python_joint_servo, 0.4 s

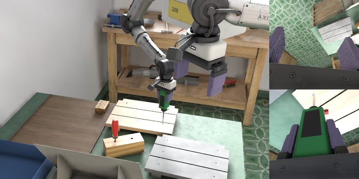R joints -12 47 -83 118 -7 -71 73, -5 -189 228, -1 0 -100, 25 -97 0, 42. L joints 108 71 -97 107 99 -98 37, 461 410 733, 0 0 -100, 0 -100 0, 94. Torso joints 753. Base. Camera 979 856 1088, -53 -69 -50, -80 60 2
right.servo_j([-0.205, 0.817, -1.448, 2.065, -0.115, -1.239, 1.267])
right.gripper.move(0.042)
left.servo_j([1.891, 1.237, -1.691, 1.876, 1.726, -1.713, 0.644])
left.gripper.move(0.094)
torso.move(0.753)
base.move(0.000, 0.000, 0.000)

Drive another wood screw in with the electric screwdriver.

right.servo_j([-0.165, 1.015, -1.432, 2.157, -0.046, -1.136, 1.260])
right.gripper.move(0.032)
